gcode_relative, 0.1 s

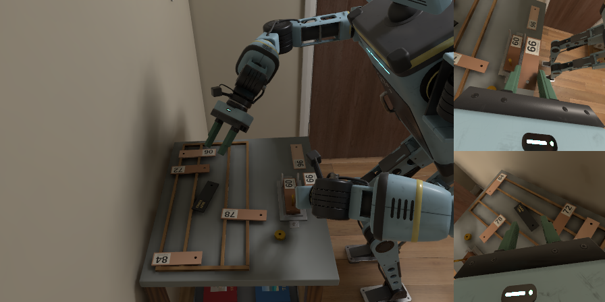R 645 117 127, 56 49 -67, 64 -76 -2, 46. L 414 319 106, -7 -72 -69, -100 10 0, 35. Base. Camera 607 932 754, 1 -78 -62, -99 6 -9

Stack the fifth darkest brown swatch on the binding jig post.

T2 G91 G1 X4.6 Y-6.4 Z-1.1 A-0.5 B0.0 C-0.5 S0.0
